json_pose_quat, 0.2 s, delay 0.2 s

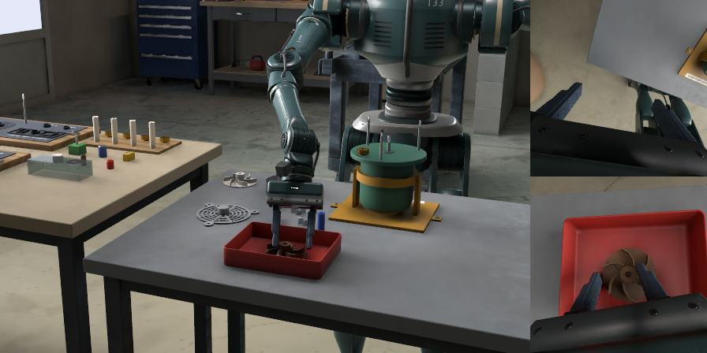R 710 -172 33, 50 5 -87, 9 -100 0, 56. L 299 373 310, 0 0 -100, 0 -100 0, 110. Base. Camera 2080 113 599, -93 -23 -29, -24 97 0
{"right": {"position": [0.710, -0.172, 0.033], "rotation": [0.012, -0.965, -0.044, -0.257], "gripper": 0.056}, "left": {"position": [0.299, 0.373, 0.310], "rotation": [0.000, -1.000, -0.001, -0.001], "gripper": 0.110}, "base": [0.000, 0.000, 0.000]}

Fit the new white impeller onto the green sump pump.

{"right": {"position": [0.701, -0.177, 0.065], "rotation": [0.012, -0.966, -0.043, -0.253]}}
